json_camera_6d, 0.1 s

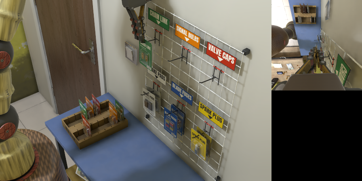R 17 -205 1317, 12 84 52, 80 -40 45, 0. Base. Camera 1249, -1 -77 -64
{"arm": {"position": [0.017, -0.205, 1.317], "rotation": [-0.589, -0.364, 0.722, 0.799, -0.398, 0.451], "gripper": 0.000}, "base": [0.000, 0.000, 0.000]}

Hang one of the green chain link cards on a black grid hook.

{"arm": {"position": [0.022, -0.206, 1.320], "rotation": [-0.584, -0.370, 0.722, 0.798, -0.424, 0.428], "gripper": 0.000}, "base": [0.000, 0.000, 0.000]}
